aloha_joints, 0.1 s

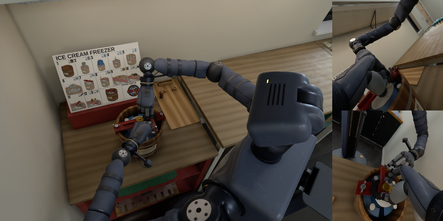R joints 78 24 -76 70 114 -91 -84, 529 -67 254, 0 0 -100, -65 76 0, 35, tips 15 22 124, 23 72 125, 7 72 125, -10 40 66, -21 39 60. L joints 55 48 -78 110 136 -17 -75, 461 -8 235, 14 -66 -74, -17 72 -67, 0, tips 21 -44 80, 18 -48 125, 6 -44 74, -10 -40 67, -22 -39 60. Torso joints 725. Base. Camera 101 396 1063, 36 -51 -78, -76 -64 6
[0.956, 0.836, -1.368, 1.915, 2.377, -0.295, -1.313, 0.00, 0.021, -0.044, 0.080, 0.018, -0.048, 0.125, 0.006, -0.044, 0.074, -0.010, -0.040, 0.067, -0.022, -0.039, 0.060, 1.369, 0.417, -1.334, 1.221, 1.993, -1.594, -1.469, 0.36, 0.015, 0.022, 0.124, 0.023, 0.072, 0.125, 0.007, 0.072, 0.125, -0.010, 0.040, 0.066, -0.021, 0.039, 0.060, 0.725, 0.000, 0.000, 0.000]

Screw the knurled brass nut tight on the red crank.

[0.953, 0.837, -1.365, 1.913, 2.378, -0.298, -1.316, 0.00, 0.022, -0.045, 0.081, 0.017, -0.049, 0.125, 0.006, -0.043, 0.075, -0.010, -0.040, 0.066, -0.022, -0.039, 0.061, 1.371, 0.415, -1.336, 1.221, 1.990, -1.593, -1.464, 0.28, 0.015, 0.027, 0.124, 0.023, 0.069, 0.125, 0.007, 0.067, 0.125, -0.010, 0.040, 0.066, -0.021, 0.039, 0.059, 0.725, 0.000, 0.000, 0.000]
